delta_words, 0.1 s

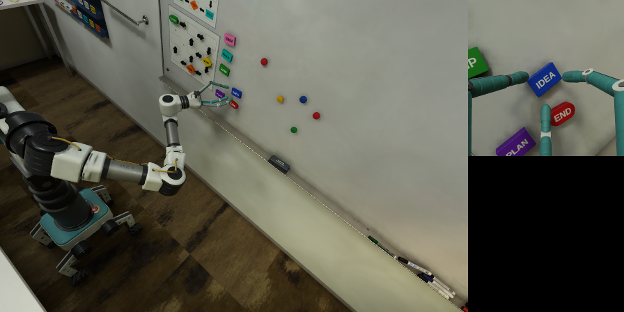R 111 743 917, 92 -4 40, 26 82 -51, 53, tips 0 -34 199, 28 16 200, -28 16 200. Base. Camera 1819, 15 79 59, 98 -19 0

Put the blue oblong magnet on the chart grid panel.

R right 2 down 1 away 1 tipaway 0 open 1t500500500i500499500m500500500 B500500500
